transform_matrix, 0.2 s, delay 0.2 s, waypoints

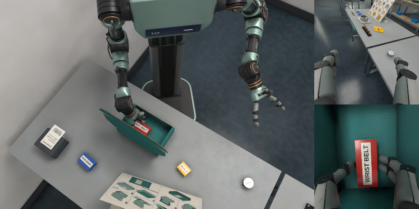R 366 -200 30, 18 21 -96, 78 -63 0, 58, tips 0 -39 145, 12 37 147, -12 37 147. L 448 412 231, 79 36 -50, 44 -90 5, 126, tips 0 75 145, 12 -74 147, -12 -74 147. Base. Camera 819 -107 1390, -39 1 -92, 10 99 -3
right matrix: 0.605 0.776 0.178 0.366 0.746 -0.631 0.214 -0.200 0.278 0.003 -0.961 0.030; gripper: 0.058; thumb: 0.000 -0.039 0.145; index: 0.012 0.037 0.147; middle: -0.012 0.037 0.147
left matrix: 0.429 0.442 0.787 0.448 0.258 -0.896 0.363 0.412 0.866 0.047 -0.498 0.231; gripper: 0.126; thumb: 0.000 0.075 0.145; index: 0.012 -0.074 0.147; middle: -0.012 -0.074 0.147
base: 0.000 0.000 0.000

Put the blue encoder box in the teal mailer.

right matrix: 0.614 0.770 0.173 0.351 0.740 -0.638 0.214 -0.205 0.275 -0.003 -0.961 0.093; gripper: 0.059
left matrix: 0.429 0.442 0.788 0.449 0.257 -0.896 0.363 0.413 0.866 0.047 -0.498 0.230
